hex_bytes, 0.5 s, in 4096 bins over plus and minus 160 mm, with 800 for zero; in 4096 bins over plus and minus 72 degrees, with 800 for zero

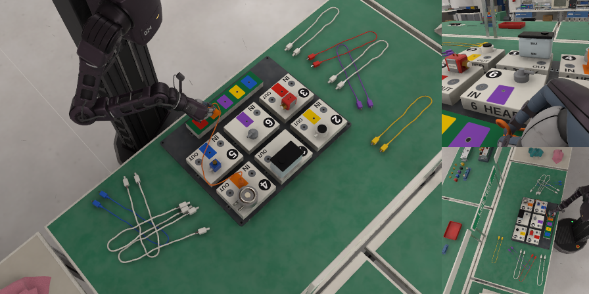R -107 1412 846, 52 73 44, 68 -4 -73, 0, tips 14 30 105, 15 44 105, 5 38 55, -9 35 49, -18 34 44. Base. Camera 1486, -5 90 44, 100 5 0

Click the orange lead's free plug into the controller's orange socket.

8277EB7B8800800800E927F473C8217DF8DE8298007F28568047EB8408057F3830800800800
